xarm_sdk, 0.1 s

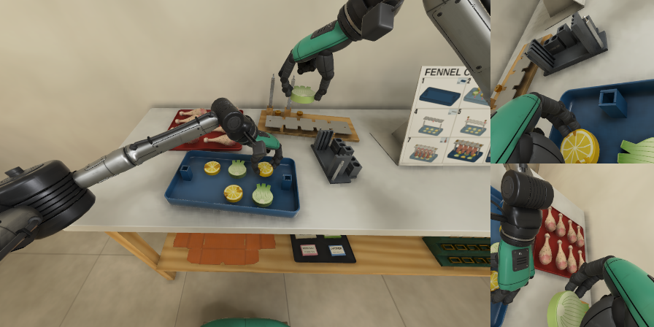R 571 -132 257, 22 -12 -97, 47 88 0, 51, tips 15 13 124, 24 78 125, 6 80 125, -10 43 56, -22 42 51. L 537 -60 44, 0 0 -100, -48 87 0, 41, tips 15 -18 124, 24 -74 126, 6 -74 126, -9 -41 64, -21 -39 58. Base. Head 0 34. Camera 167 0 426, 71 0 -71, 0 -100 0
right.set_servo_cartesian([570.6, -132.1, 256.9, 180.0, 14.6, 151.9])
right.set_gripper_position(450)
right.move_thumb(14.5, 12.9, 124.3)
right.move_index(23.6, 77.7, 125.0)
right.move_middle(6.0, 79.8, 125.3)
right.move_ring(-9.8, 42.6, 55.8)
right.move_little(-22.0, 42.0, 50.8)
left.set_servo_cartesian([536.8, -60.2, 44.1, -179.8, 0.1, -151.0])
left.set_gripper_position(364)
left.move_thumb(14.7, -18.0, 124.4)
left.move_index(23.5, -73.8, 125.7)
left.move_middle(6.3, -74.2, 125.6)
left.move_ring(-9.5, -40.8, 64.4)
left.move_little(-20.9, -39.2, 58.4)
base.move(0.0, 0.0, 0.0)
head.move(0.1, 34.5)

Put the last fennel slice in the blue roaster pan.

right.set_servo_cartesian([570.4, -132.0, 257.1, 180.0, 14.6, 151.9])
right.set_gripper_position(318)
right.move_thumb(15.0, 24.9, 123.2)
right.move_index(23.3, 73.6, 124.5)
right.move_middle(6.6, 72.3, 124.4)
right.move_ring(-9.9, 42.8, 55.8)
right.move_little(-21.5, 41.6, 50.7)
left.set_servo_cartesian([539.1, -60.2, 38.7, -179.8, 0.1, -151.0])
left.set_gripper_position(229)
left.move_thumb(14.9, -21.4, 123.9)
left.move_index(23.4, -72.0, 125.5)
left.move_middle(6.2, -72.0, 124.7)
left.move_little(-20.7, -39.2, 58.6)
base.move(0.0, 0.2, 0.0)
head.move(0.0, 34.4)
